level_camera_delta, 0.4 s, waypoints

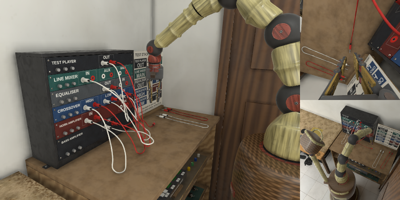R 26 293 1099, 1 98 19, -100 0 7, 25. Base. Camera 461, 0 27 96, 100 0 0

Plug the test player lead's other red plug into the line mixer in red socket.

R506586507500515500500 B500500500
